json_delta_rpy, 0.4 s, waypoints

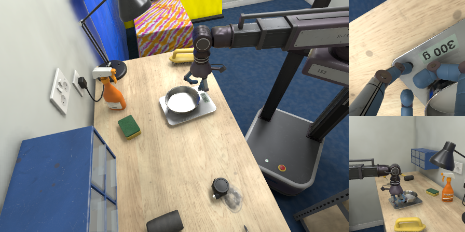R 375 -485 33, 0 0 -100, 99 -17 0, 10, tips 0 1 146, 16 9 108, -16 10 109. Camera 958 -188 693, -47 -38 -80, -54 84 -8

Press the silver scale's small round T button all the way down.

{"arm": {"position": {"x": -0.3, "y": -0.1, "z": 26.9}, "grip": 0.08, "thumb": {"thumb_x": 0.0, "thumb_y": -3.6, "thumb_z": 2.0}, "index": {"index_x": 0.1, "index_y": -0.4, "index_z": 0.7}, "middle": {"middle_x": -0.1, "middle_y": 0.1, "middle_z": -0.1}}}
